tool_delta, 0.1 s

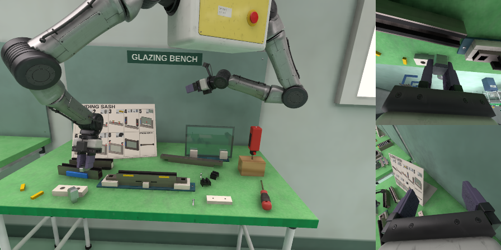R 37 89 1074, -76 34 55, 59 0 81, 94. L -393 372 711, -5 94 -34, 99 1 -14, 24. Base. Camera 455, 1 26 96, 100 -4 0

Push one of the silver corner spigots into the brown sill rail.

R500500500 L499502500499503500477 B500500500
